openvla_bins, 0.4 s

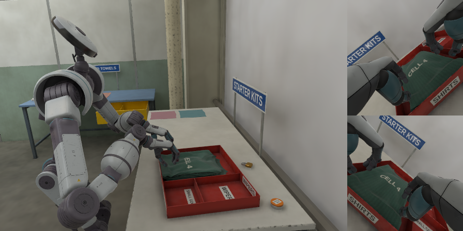R -23 250 1320, 30 90 31, 91 -37 20, 26, tips 21 34 153, 30 81 155, 6 81 154. L -54 198 1501, 30 90 30, -95 27 14, 27, tips 21 -34 153, 29 -81 155, 6 -82 155. Base. Camera 1539, -4 -96 -29

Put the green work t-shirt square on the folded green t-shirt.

137 105 122 128 128 128 56 128 128 128 128 128 128 128 128 128 138 106 122 128 128 128 57 128 128 128 128 128 128 128 128 128 128 128 128
